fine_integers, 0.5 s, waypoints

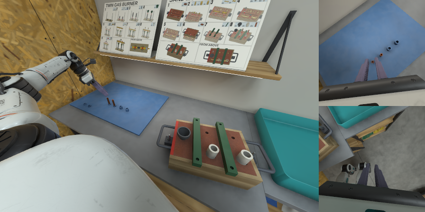R 330 -300 198, 0 1 -100, -26 -97 -1, 20. L 318 758 105, 40 -9 -91, -23 -97 0, 24. Base. Head 45 38. Camera 132 61 478, 56 55 -61, 70 -71 0
32988,-29986,19817,-31090,4096,0,1994,31789,75827,10455,30096,-3543,6430,2351,0,0,0,7786,6604

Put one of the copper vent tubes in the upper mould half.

32989,-29981,19818,-31092,4095,-2,1994,31876,75680,5969,30091,-3548,6414,2351,0,-1,3,7782,6604
